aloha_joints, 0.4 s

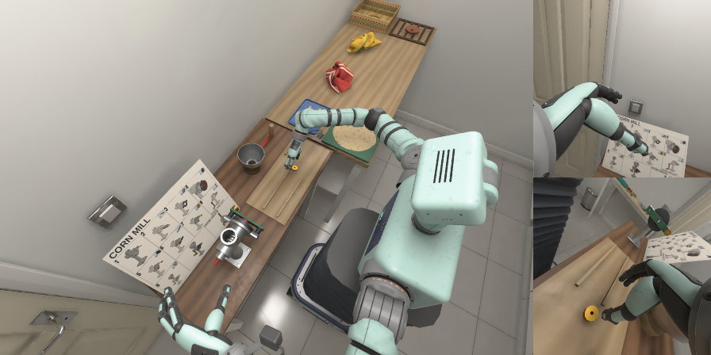R joints 51 58 -44 94 129 -83 -28, 466 -186 88, -5 5 -100, 4 100 4, 56, tips 13 5 104, 18 73 105, 4 74 106. L joints -13 87 72 114 116 -81 99, 370 418 515, 61 -61 -50, -77 -60 -22, 81, tips 13 10 103, 18 -89 104, 3 -89 105. Torso joints 295. Base. Camera 244 391 982, 27 -43 -86, -85 -53 0
[-0.234, 1.521, 1.254, 1.989, 2.028, -1.407, 1.735, 1.00, 0.013, 0.010, 0.103, 0.018, -0.089, 0.104, 0.003, -0.089, 0.105, 0.889, 1.010, -0.762, 1.636, 2.246, -1.455, -0.493, 0.70, 0.013, 0.005, 0.104, 0.018, 0.073, 0.105, 0.004, 0.074, 0.106, 0.295, 0.000, 0.000, 0.000]

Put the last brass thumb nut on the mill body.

[-0.234, 1.522, 1.254, 1.989, 2.028, -1.407, 1.735, 1.00, 0.013, 0.010, 0.103, 0.018, -0.089, 0.104, 0.003, -0.089, 0.105, 0.849, 1.003, -0.759, 1.600, 2.244, -1.516, -0.653, 0.70, 0.012, 0.004, 0.105, 0.018, 0.074, 0.105, 0.003, 0.074, 0.105, 0.295, 0.000, 0.000, 0.000]
